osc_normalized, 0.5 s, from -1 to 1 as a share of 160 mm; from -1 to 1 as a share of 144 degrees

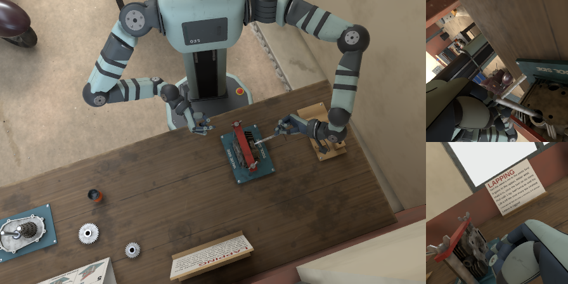R 379 -16 100, 28 94 -17, 96 -29 -1, 0, tips 17 37 67, 15 40 104, 5 37 62, -8 34 55. L 444 199 141, 18 -94 -29, 94 8 34, 0, tips 13 -51 97, 19 -37 103, 4 -27 97, -9 -37 47. Base. Camera 834 -45 1335, -31 2 -95, 13 99 -2

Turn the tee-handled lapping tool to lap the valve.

[-0.003, 0.001, 0.001, 0.000, 0.000, 0.000, 1.00, 0.000, 0.000, 0.000, 0.000, 0.000, 0.000, 0.000, 0.000, 0.000, 0.000, 0.000, 0.000, -0.094, -0.013, -0.021, 0.060, -0.279, -0.088, 1.00, 0.000, 0.000, 0.000, 0.000, 0.000, 0.000, 0.000, 0.000, 0.000, 0.000, 0.000, 0.000, 0.000, 0.000, 0.000]
